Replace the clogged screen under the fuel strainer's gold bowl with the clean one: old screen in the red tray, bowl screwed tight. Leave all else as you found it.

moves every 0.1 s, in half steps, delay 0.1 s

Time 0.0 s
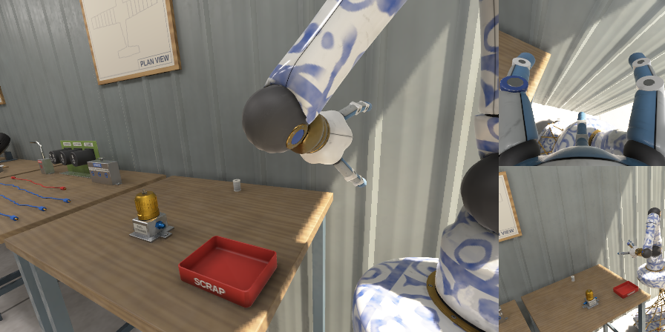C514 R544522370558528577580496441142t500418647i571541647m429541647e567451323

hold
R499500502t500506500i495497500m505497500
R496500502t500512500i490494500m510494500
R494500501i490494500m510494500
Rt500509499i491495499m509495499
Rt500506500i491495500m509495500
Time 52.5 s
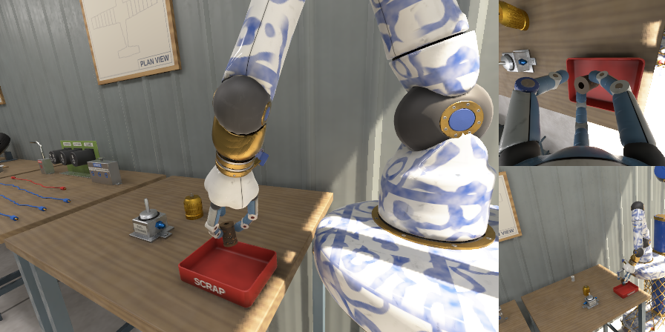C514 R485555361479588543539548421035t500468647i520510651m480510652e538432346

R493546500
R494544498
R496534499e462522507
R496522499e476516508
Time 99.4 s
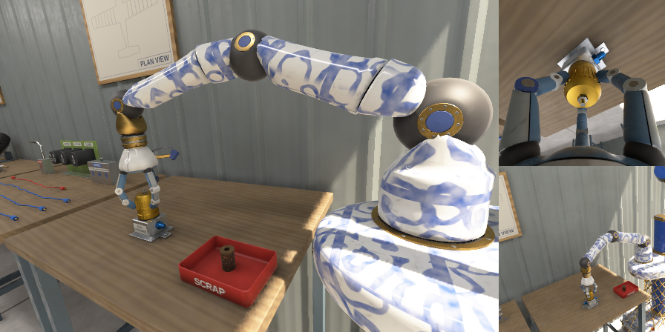C514 R426556402500600500479500402047t500470646i528517646m473516646e503477384

R499498497500608500500
R498498499500608500500
R498498499499608497500
R498498499498608499500
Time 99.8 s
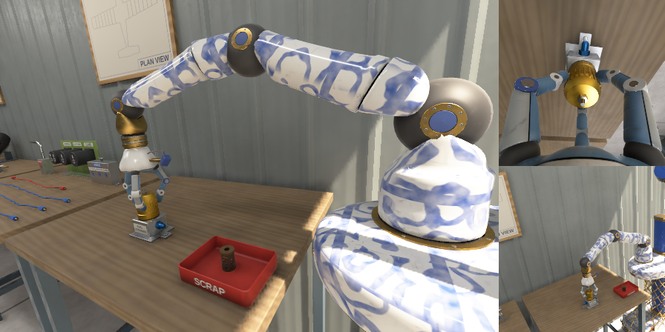C514 R426556402500600500416500445047t500469646i528516646m474516645e502475381

R498498499500608500500
R498498499500608500500
R498498499501610498500t500532484i461476473m537477475
R498498499500608500500
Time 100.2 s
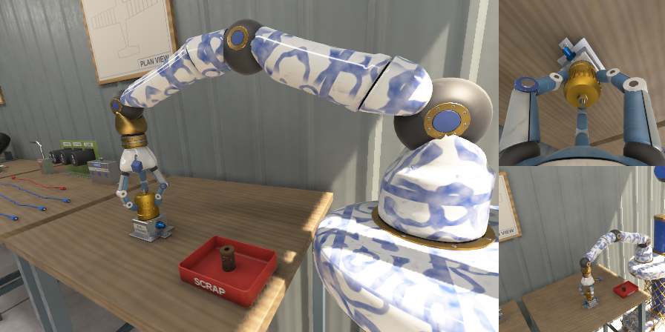C514 R426556402500600500402500520047t500469646i528516646m473516645e500475377

R498498499500608500500
R498498499500608500500
R498498499501610498500
R498498499500610500500
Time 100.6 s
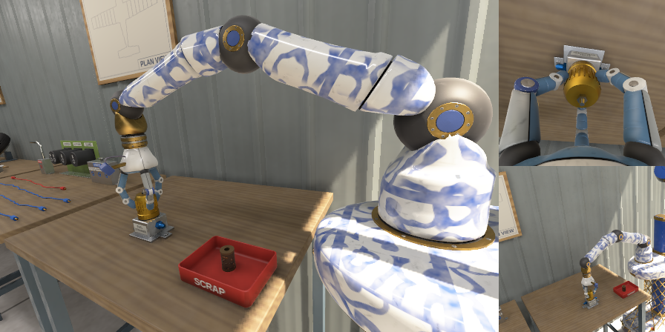C514 R426556402500600500444500583047t500469646i528516646m473515645e499474374

R497498501500608500500
R499498502500606500500
R499498502501608498500
R499498502501608498500
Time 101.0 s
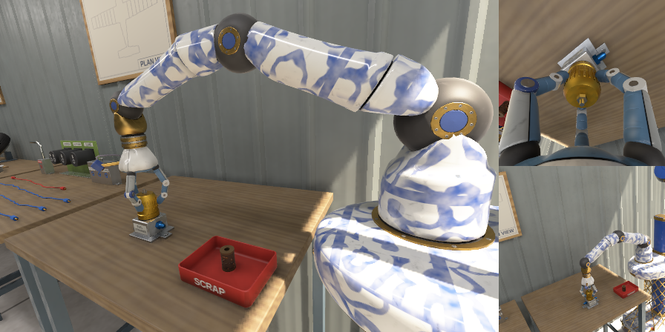C514 R426556402500600500519500598047t500469646i528516646m473515645e497474370

R500498500502608501500
R500498500502608501500
R499498502500606500500
R499498502501598498500
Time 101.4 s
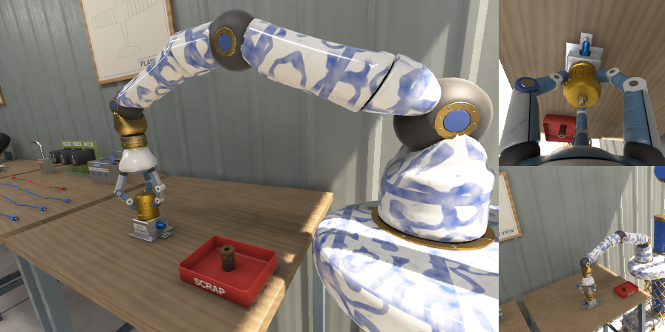C514 R426556401500600500583500556047t500469646i528516646m473516645e496474366

R500498500501586498500
R500498500500572500500
R501498503500560500500
R501498503500548500500
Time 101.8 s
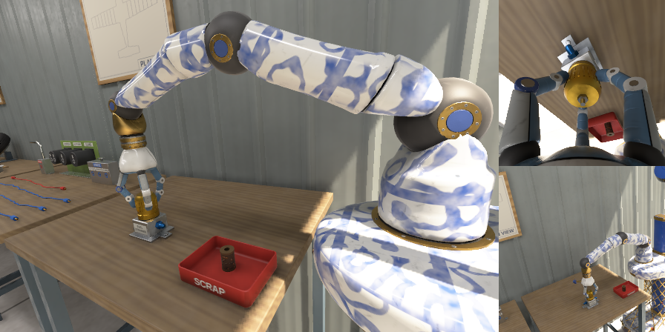C514 R426556401500600500600500497047t500470646i529515646m475517645e495476364

R501498503500536500500
R501498503501522498500i458479473m534474475e502500504
hold
Ri456481473m531472476
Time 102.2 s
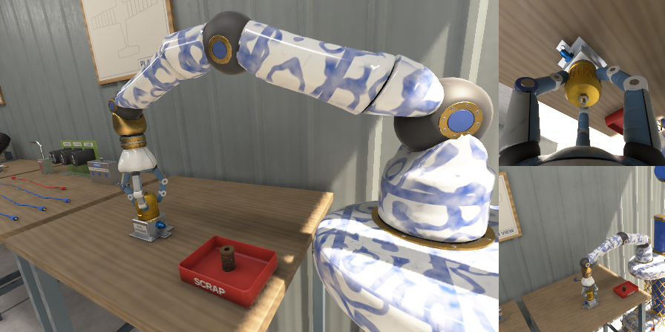C514 R426556401500600500596500471047t500470646i531513646m477519645e494476363

hold
R502498504500502500500t500525489i465484482m527481484
R502498504500504500500t500509497i487494496m509492496
Rt500499500i500500501m500500501
Rt500499500i501500500m499500500
